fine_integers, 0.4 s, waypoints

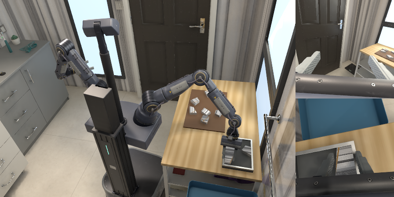R -16 -711 816, -49 -3 -87, -5 100 0, 48. L 274 413 1075, 83 -56 -7, -56 -83 2, 110. Base. Camera -982 -775 2060, 67 38 -64, 42 -90 -10
-1594,-71139,81650,652,-26288,217,4834,27431,41299,107483,19556,-5729,18074,11000,0,0,0

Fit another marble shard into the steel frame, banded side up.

62,-69865,85246,3118,-26059,819,5434,27430,41344,107474,19545,-5723,18079,11000,0,0,-1
